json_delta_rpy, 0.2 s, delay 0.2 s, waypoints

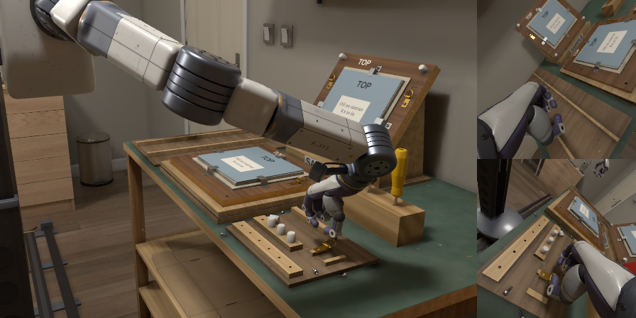R 463 -478 53, 0 1 -100, -1 100 1, 12, tips 17 28 106, 18 66 107, 6 44 74, -10 40 66, -21 39 59. L 451 321 203, 0 0 -100, -90 43 0, 5, tips 18 -33 106, 18 -61 108, 6 -43 74, -10 -40 66, -22 -39 60. Base. Camera -100 -1201 493, 44 85 -30, 89 -46 0

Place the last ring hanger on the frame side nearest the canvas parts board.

{"right": {"position": {"x": -2.0, "y": -3.9, "z": -8.3}, "rotation": {"roll": -0.2, "pitch": 0.1, "yaw": 0.0}, "thumb": {"thumb_x": -0.1, "thumb_y": 0.3, "thumb_z": 0.1}, "index": {"index_x": 0.0, "index_y": 0.5, "index_z": 0.0}, "middle": {"middle_x": 0.2, "middle_y": 0.1, "middle_z": -0.9}, "ring": {"ring_x": 0.0, "ring_y": 0.1, "ring_z": 0.1}, "little": {"little_x": 0.2, "little_y": -0.1, "little_z": -0.2}}, "left": {"position": {"x": -0.1, "y": 0.4, "z": -0.1}, "rotation": {"roll": -0.2, "pitch": 0.0, "yaw": 0.3}, "thumb": {"thumb_x": -0.1, "thumb_y": 0.1, "thumb_z": 0.0}, "index": {"index_x": -0.1, "index_y": 0.4, "index_z": -0.2}, "middle": {"middle_x": -0.1, "middle_y": -0.7, "middle_z": -0.2}, "ring": {"ring_x": 0.0, "ring_y": 0.1, "ring_z": 0.3}, "little": {"little_x": 0.2, "little_y": 0.0, "little_z": 0.1}}, "base": {"forward": 0.1, "left": -0.4, "turn_left": 0.0}}
